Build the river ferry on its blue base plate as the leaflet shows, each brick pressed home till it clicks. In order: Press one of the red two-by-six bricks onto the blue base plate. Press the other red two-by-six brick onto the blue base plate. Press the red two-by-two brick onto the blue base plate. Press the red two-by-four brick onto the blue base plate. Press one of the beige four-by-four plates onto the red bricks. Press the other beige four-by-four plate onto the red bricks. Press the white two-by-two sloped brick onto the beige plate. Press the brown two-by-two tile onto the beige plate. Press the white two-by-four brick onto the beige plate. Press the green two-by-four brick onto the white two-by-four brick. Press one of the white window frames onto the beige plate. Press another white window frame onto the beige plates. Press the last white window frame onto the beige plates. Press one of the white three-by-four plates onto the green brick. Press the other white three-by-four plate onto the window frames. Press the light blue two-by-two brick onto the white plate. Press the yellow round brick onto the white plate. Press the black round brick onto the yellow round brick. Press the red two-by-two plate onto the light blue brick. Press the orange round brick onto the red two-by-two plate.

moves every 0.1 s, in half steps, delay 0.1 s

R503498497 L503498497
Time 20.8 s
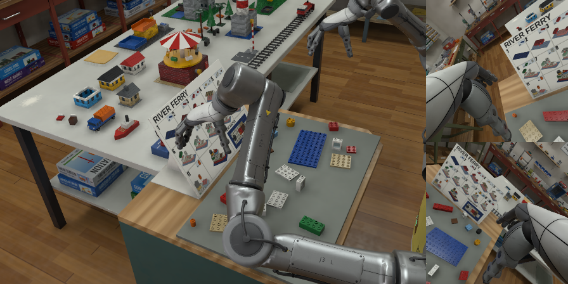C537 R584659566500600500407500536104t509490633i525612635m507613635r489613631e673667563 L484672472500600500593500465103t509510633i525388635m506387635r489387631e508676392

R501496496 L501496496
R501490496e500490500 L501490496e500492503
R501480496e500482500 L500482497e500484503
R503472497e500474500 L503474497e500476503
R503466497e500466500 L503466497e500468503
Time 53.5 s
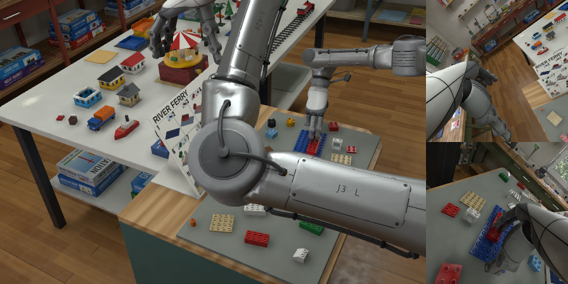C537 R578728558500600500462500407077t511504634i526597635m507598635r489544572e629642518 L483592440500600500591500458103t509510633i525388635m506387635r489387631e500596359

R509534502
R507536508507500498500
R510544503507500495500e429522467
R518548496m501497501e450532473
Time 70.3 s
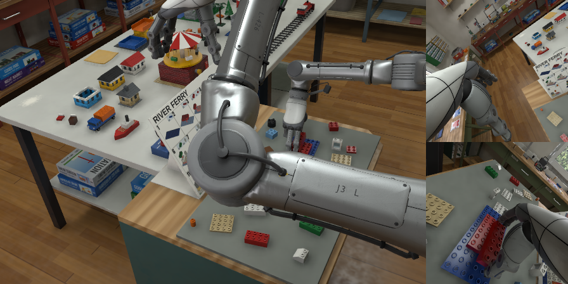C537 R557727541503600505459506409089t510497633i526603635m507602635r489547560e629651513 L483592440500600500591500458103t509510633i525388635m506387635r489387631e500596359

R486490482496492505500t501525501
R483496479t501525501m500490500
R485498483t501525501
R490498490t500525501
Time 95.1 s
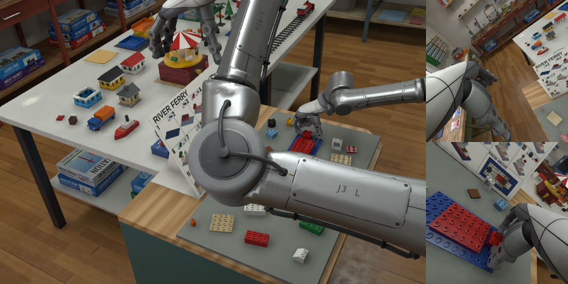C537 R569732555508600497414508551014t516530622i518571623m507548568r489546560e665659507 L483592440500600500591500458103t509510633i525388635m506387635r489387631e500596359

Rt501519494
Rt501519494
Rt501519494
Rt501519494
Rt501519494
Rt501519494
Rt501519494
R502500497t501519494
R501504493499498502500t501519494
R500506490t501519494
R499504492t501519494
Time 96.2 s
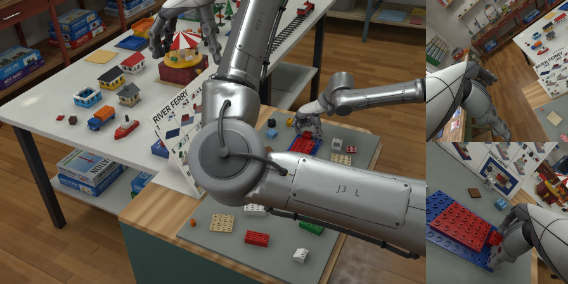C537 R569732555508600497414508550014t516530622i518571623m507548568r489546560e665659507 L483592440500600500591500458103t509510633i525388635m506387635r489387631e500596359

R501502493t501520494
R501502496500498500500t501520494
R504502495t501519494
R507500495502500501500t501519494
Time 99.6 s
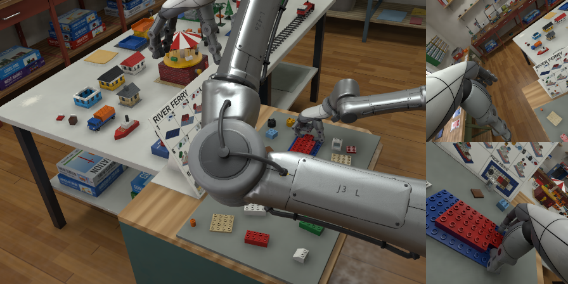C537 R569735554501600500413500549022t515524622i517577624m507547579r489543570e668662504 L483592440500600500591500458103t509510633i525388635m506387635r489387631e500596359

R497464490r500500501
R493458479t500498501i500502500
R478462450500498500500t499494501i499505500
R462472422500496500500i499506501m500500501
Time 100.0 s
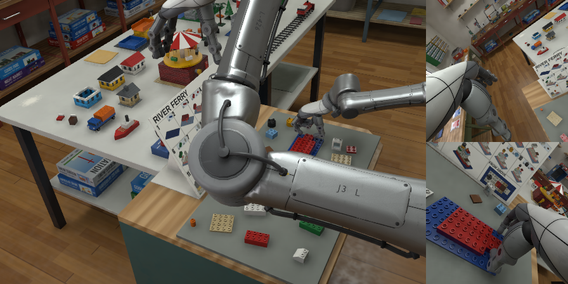C537 R568729552501600500413500549022t515524622i517578624m507547580r489543571e670660505 L483592440500600500591500458103t509510633i525388635m506387635r489387631e500596359

R451480398500494500500
R445484388500494500500
R443490384
R445492385500496500500
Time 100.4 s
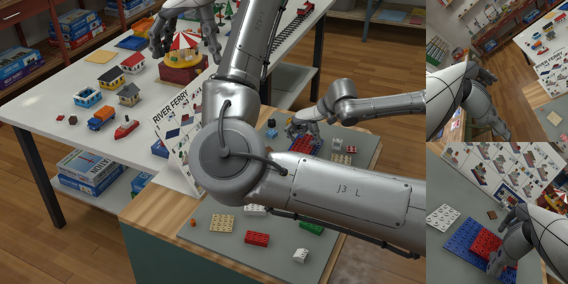C537 R559724533500600501411500547030t514519623i516584625m507547580r489543571e667666501 L483592440500600500591500458103t509510633i525388635m506387635r489387631e500596359

R446494384500494500500
R445494383500494500500
R445496383500494500500
R443496384500494500500
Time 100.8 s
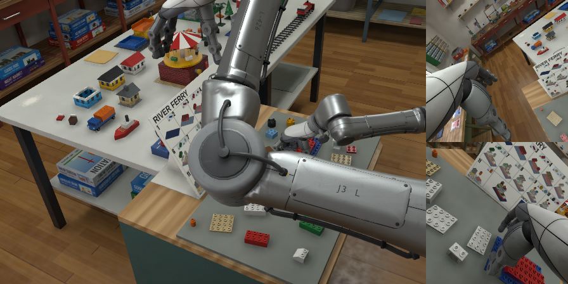C537 R547723510500600501410500544031t514518623i516584625m507547580r489543571e659676494 L483592440500600500591500458103t509510633i525388635m506387635r489387631e501596359

R443498384498494499500
R443498384
R446498384499494502500
R446500384
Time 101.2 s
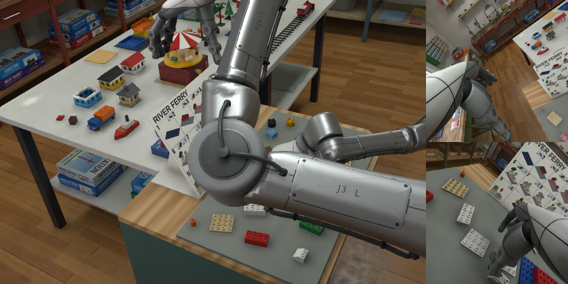C537 R535723486501600501409500541031t514518623i516584625m507547580r489543571e646684485 L483592440500600500591500458103t509510633i525388635m506387635r489387631e501596359

R446500384500494500500e427524450
R445500385500494500500e423518449
R449498394e430516450
R458500408500496500500
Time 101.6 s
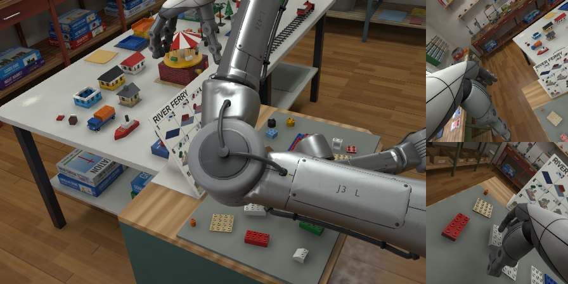C537 R524723462500600501407500537031t514518623i516584625m507547580r489543571e632690474 L483592440500600500591500458103t509510633i525388635m506387635r489387631e501596359

R469500430
R479500453
R486498469499498502500
R493498479
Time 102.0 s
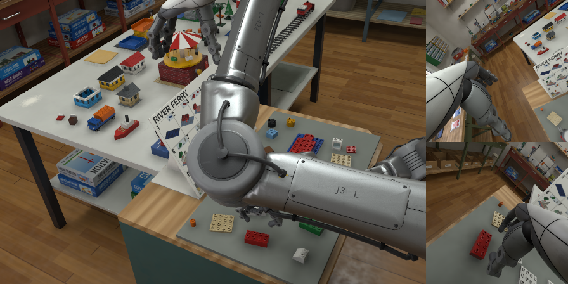C537 R516724447500600501406500535031t514518623i516584625m507547580r489543571e622692465 L483592440500600500591500458103t509510633i525388635m506387635r489387631e501596359

R499498489
hold
hold
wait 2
R502498501
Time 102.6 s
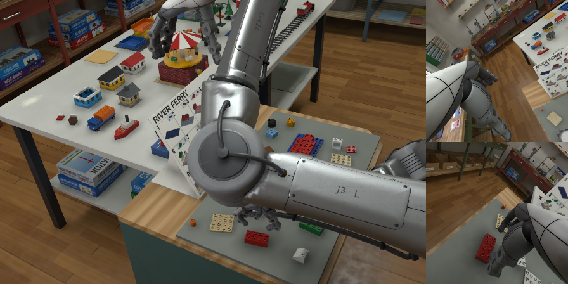C537 R515724445500600500406500535031t514518623i516584625m507547580r489543571e621693464 L483592440500600500591500458103t509510633i525388635m506387635r489387631e501596359

hold
hold
hold
R501510498
R501522498
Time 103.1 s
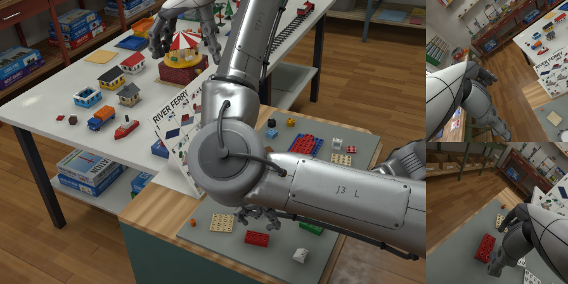C537 R515724445500600500406500535031t514518623i516584625m507547580r489543571e621693464 L483592440500600500591500458103t509510633i525388635m506387635r489387631e501596359

R501530498
R502528501500498500500
R502522501
R501514498
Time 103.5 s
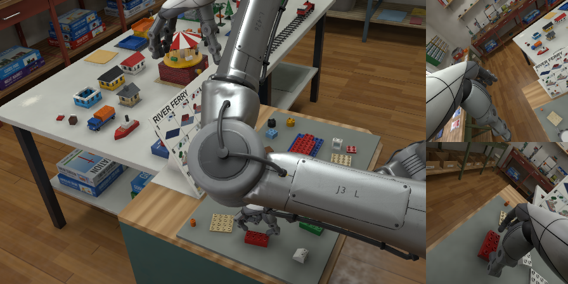C537 R515730445500600500406500534031t514518623i516584625m507547580r489543571e622693463 L483592440500600500591500458103t509510633i525388635m506387635r489387631e501596359

R502510497
R501508498t500503500i500498499
R501508498t501506500i501495499
R501508498t501507499i501492499
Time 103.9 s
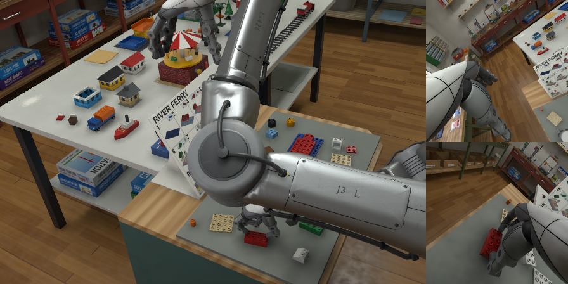C537 R515732445500600500406500534030t514519623i516583624m507547580r489543571e623694463 L483592440500600500591500458103t509510633i525388635m506387635r489387631e501596359

Rt500503499i501497500m500500499r500500499
Rt500508498i501492498m500500497r500500497
Rt501512497i502488497m500500496
Rt501512498r500500497
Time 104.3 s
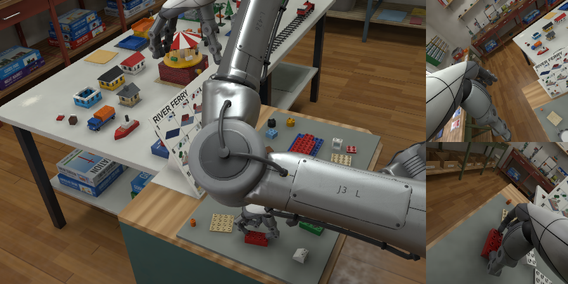C537 R515733445499600500406499534029t515520622i516582624m507547579r489543569e623694463 L483592440500600500591500458103t509510633i525388635m506387635r489387631e501596359

Rt501512497m500500497r500500497
R502502497t501512497m500500497r500500497
R502498497t501512497m500500497r500500497
Rt501513498i501488497m500500497r500501497
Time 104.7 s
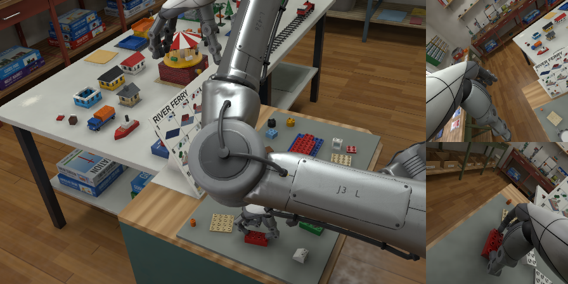C537 R515733445500600500406499534027t515520622i517581623m507547574r489543566e623694463 L483592440500600500591500458103t509510633i525388635m506387635r489387631e501596359

Rt501513498m500500497r500501497
Rt501513498m500500497r500501497
Rt501513497m500500497
Rt501512497m500501497r500501498
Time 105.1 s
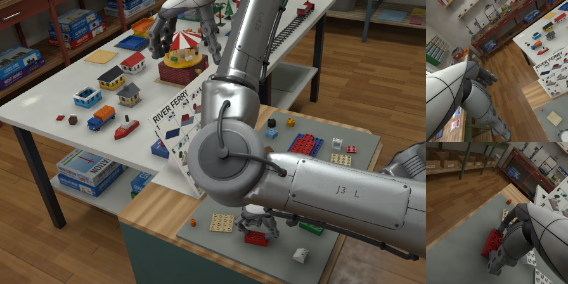C537 R515732445500600500406500534027t515521623i516581624m507547571r489544562e623694462 L483592440500600500591500458103t509510633i525388635m506387635r489387631e501596359

Rt501512497
R502498501t501512497m500501498r500502499
R502488501t501512497m500501499
R505478504t501512497
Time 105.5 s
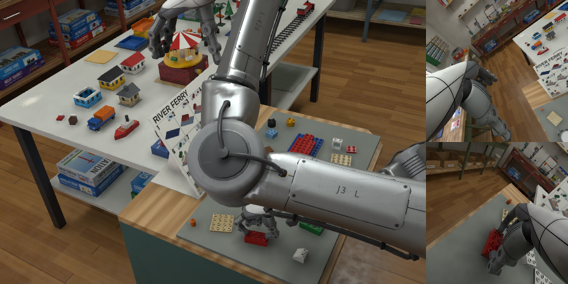C537 R515732445500600500406500534027t515521622i516581624m507548568r489546560e623694462 L483592440500600500591500458103t509510633i525388635m506387635r489387631e501596359

R509472515500502500500t501512497i502488496e498492519
R516474531t501512497
R526472554498504499500t501512497
R537474575500506497500t501512497
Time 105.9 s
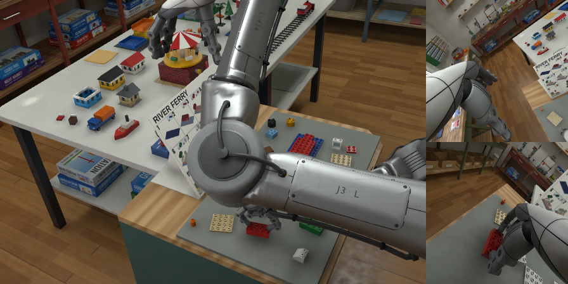C537 R517727450500600500406500535028t515521622i516581624m507549568r489547560e624693466 L483592440500600500591500458103t509510633i525388635m506387635r489387631e501596359

R546478590500506497500t501512497
R550480601498506499500t501512497e549476557
R553482608498508499500t501512497e553472559
R554486609500508497500t501512497e552470556
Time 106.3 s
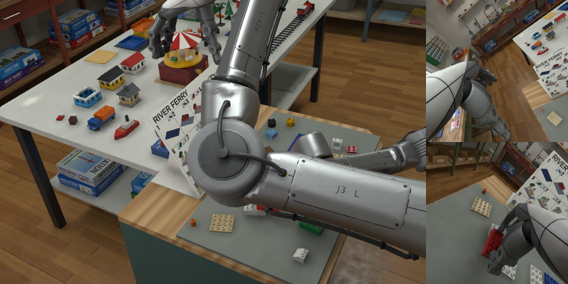C537 R527723470501600499408501539028t515521622i516581624m507549568r489547560e633689476 L483592440500600500591500458103t509510633i525388635m506387635r489387631e501596359

R554490606500508497500t501512497e550470552
R551490606500508497500t501512497e550466550
R553492608500508497500t501512497
R553494608501508498500t501512497
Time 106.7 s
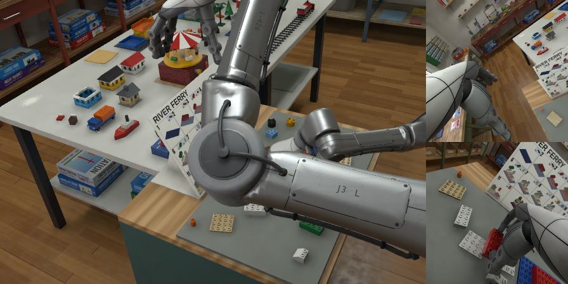C537 R537721492503600498410503544028t515521622i517581624m507549568r489547560e645683487 L483592440500600500591500458103t509510633i525388635m506387635r489387631e501596359

R553498608501508498500t501512497
R552500605498508499500t501512497
R547504593498506499500t501512497
R539510577501506498500t501512497
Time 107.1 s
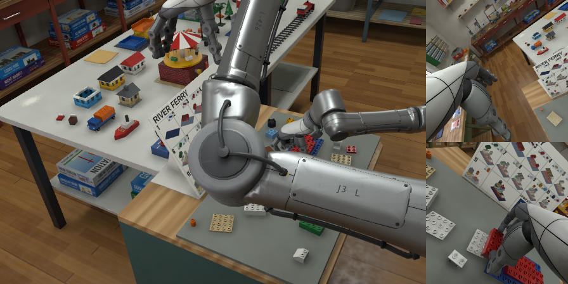C537 R548721515504600497413505549028t515521622i516581624m507549568r489547560e656675494 L483592440500600500591500458103t509510633i525388635m506387635r489387631e501596359

R526518548t501512497
R514524524t501512497
R505524507t501512497
R501518498t501512497
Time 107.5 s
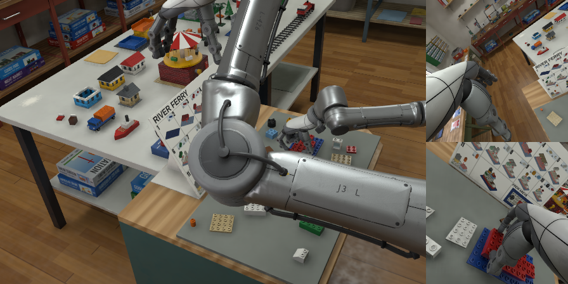C537 R553726525505600497414505551028t515521622i516581624m507549568r489547560e660673497 L483592440500600500591500458103t509510633i525388635m506387635r489387631e501596359

Rt501512497
Rt501512497
Rt501512497
Rt501512497
Rt501512497
Rt501512497
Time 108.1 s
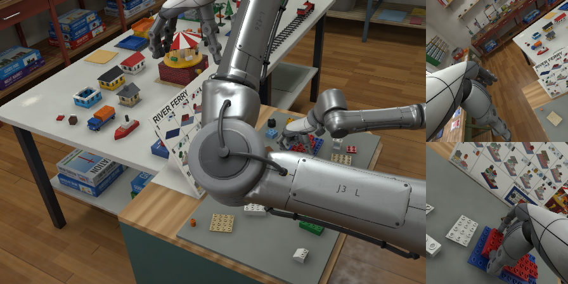C537 R553728525504600498414505551028t515521622i516581624m507549568r489547560e660674496 L483592440500600500591500458103t509510633i525388635m506387635r489387631e501596359

Rt501512497
R501496496t501512497
Rt501512497
Rt501512497
R500498497t501512497
Rt501512497
R501500498499500502500t501512497
R504504498t501512497
R504506498499500502500t501512497
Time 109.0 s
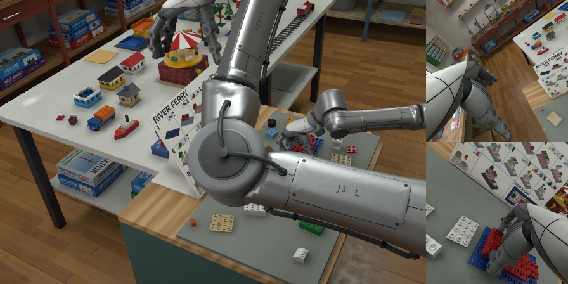C537 R553728524504600497414505551028t515521622i516581624m507549568r489547560e660674496 L483592440500600500591500458103t509510633i525388635m506387635r489387631e501596359

R503506500t501512497
Rt501512497
R503500500t501512497
Rt501512497
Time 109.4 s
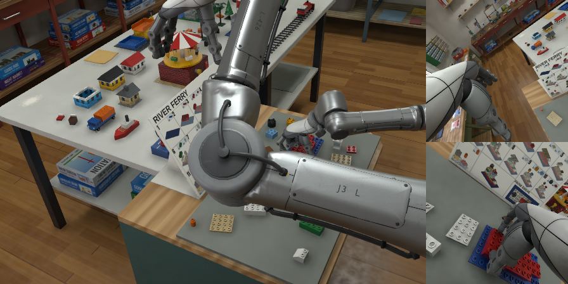C537 R553729525503600496414505551028t515521622i516581624m507549568r489547560e660674495 L483592440500600500591500458103t509510633i525388635m506387635r489387631e501596359

R503500500t501512497
R502500497t501512497
R507500495502500501500t501512497
R507502495502500504500t501512498
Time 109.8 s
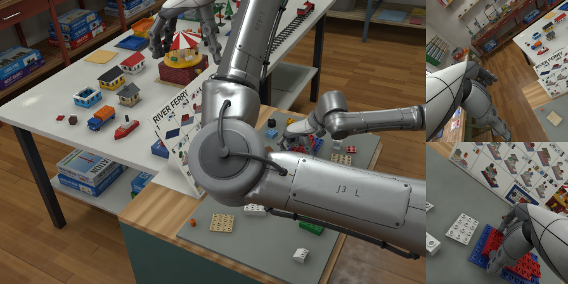C537 R553730525503600497414505551028t515521622i516581624m507549568r489547560e660674495 L483592440500600500591500458103t509510633i525388635m506387635r489387631e501596359

R505504494505500507500t501512498
R504506495505500507500
R504512495502500504500t501513498
R504518498t501512498
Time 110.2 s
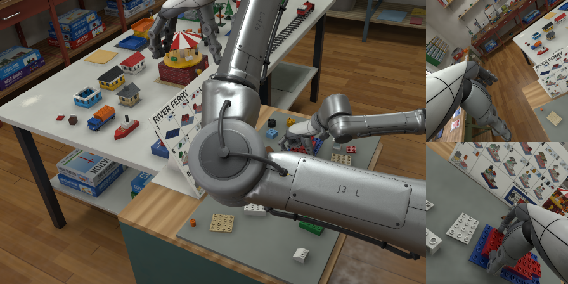C537 R554730525499600500414499551028t515521622i517581623m507549568r489547560e663676493 L483592440500600500591500458103t509510633i525388635m506387635r489387631e501596359

R507524498t501512498
R507530498t501512498
R510538497t501512498
R510536497t501512499
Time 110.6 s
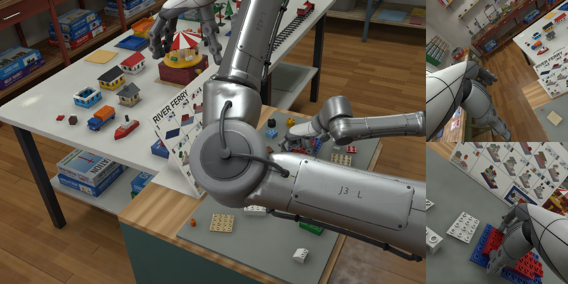C537 R554731525498600500414498551028t515521621i517582622m507549568r489547560e663676492 L483592439500600500591500458103t509510633i525388635m506387635r489387631e501596359

Rt501513499
Rt501512500
Rt501512500
Rt501512500
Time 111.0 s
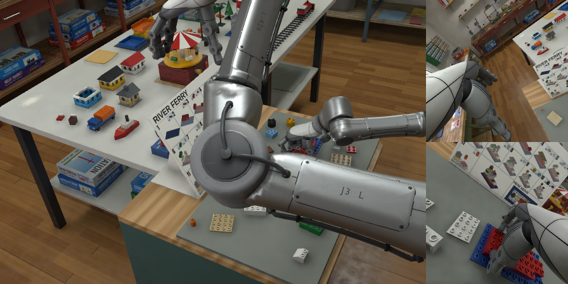C537 R554732525497600500414498550029t515521620i517582622m507549568r489547560e663676492 L483592439500600500591500458103t509510633i525388635m506387635r489387631e501596359

R507526498t500506500i501493500
R504514498t500501500i500500501
R502502497t500499500
R500494497i500501502
R500490497t500499500i500502503
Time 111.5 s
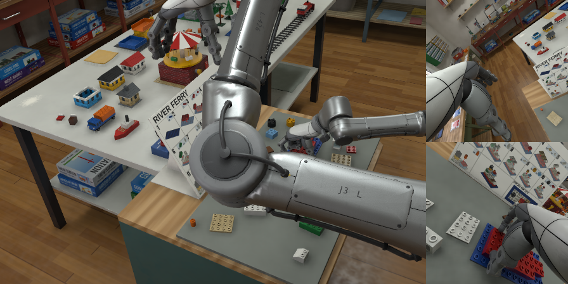C537 R554732525498600499414499551029t515520620i517582621m507549568r489547560e663676492 L483592440500600500591500458103t509510633i525388635m506387635r489387631e501596359

R501490496t500499501i500503503
Rt500498502i500504503
Rt500497503i500502502m500499504r500499503
Ri500500501m500498507r500499506
